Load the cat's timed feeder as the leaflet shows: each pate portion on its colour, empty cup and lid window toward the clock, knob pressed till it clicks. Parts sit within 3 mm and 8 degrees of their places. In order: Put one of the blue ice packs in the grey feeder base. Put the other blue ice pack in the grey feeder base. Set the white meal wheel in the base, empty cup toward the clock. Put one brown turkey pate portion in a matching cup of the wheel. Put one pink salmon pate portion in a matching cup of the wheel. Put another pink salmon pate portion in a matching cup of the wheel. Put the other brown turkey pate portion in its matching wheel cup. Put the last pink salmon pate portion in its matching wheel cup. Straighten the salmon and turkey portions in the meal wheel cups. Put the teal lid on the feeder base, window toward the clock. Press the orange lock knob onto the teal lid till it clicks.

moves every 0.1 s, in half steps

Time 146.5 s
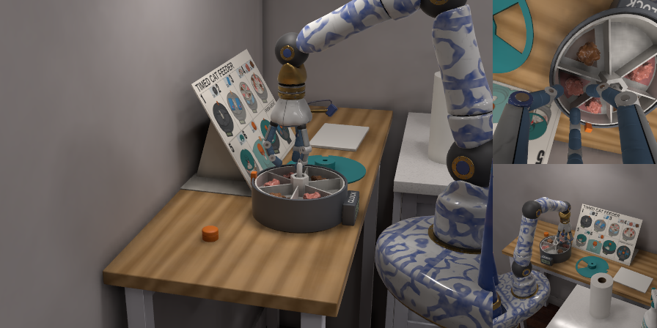C521 R521633608500600499456500410040t500472646i524514646m476514646e591540583

R495436486500508500500t500488500i510506500m489506500
R488434471500516500500
R484442457497524500500
R482462453497528500500
R483480455499524498500
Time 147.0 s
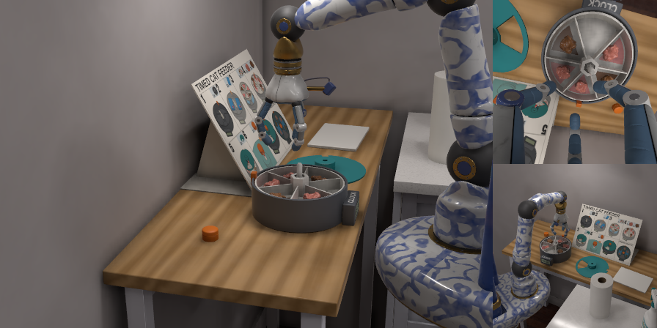C521 R518619600500600499442499419063t500460646i534520646m466520646e593538579

R486492465500518500500
R490498477498512501500
R497500490
hold
R500500500500500500500
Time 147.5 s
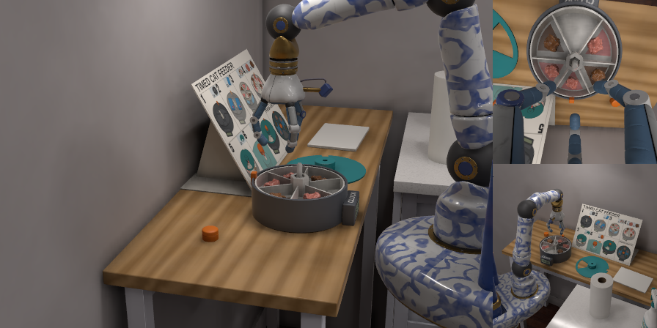C521 R515618595500600499434499425064t500460646i534520646m465520646e593538578

hold
hold
R503500498500506500500t500502500i498499500m502499500
R506500495500514500500t500508500i493496500m507496500
R508500491500522500500t500512500i490494500m510494500
R509500488500528500500t500507500i494496500m506496500
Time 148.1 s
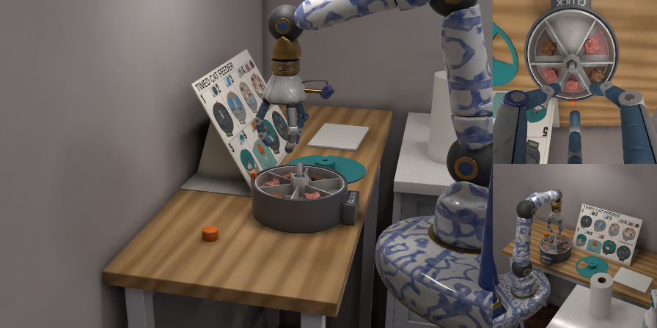C521 R517618594500600499426499433046t500470646i527516647m473516646e594538577

R509500486499534498500i497498499
R511502484499538498500t500502500i499499500
R513502485500538500500t500501500i499499500m501500500
R513502485500538500500t500502500i498499500m502499500
R513504485499536498500i498499500m503499500
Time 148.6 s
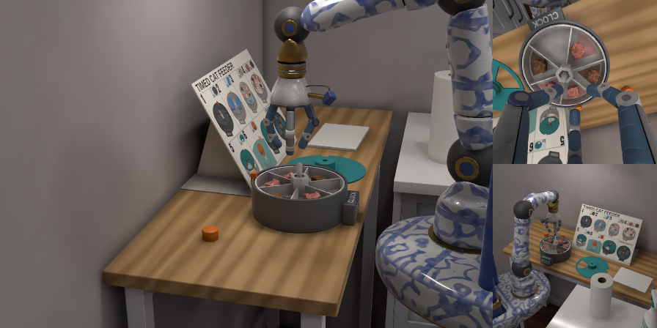C521 R520619590500600499408499461041t500472646i524514646m475515646e597537574

R511506484499536498500t500502500i498499500
R511506484500538500500t500501500m501500500
R513504485502538499500t500502500i498499500m502499500
R513504485500538500500t500499500i500500501m500499500
R512506486499538498500t500499500
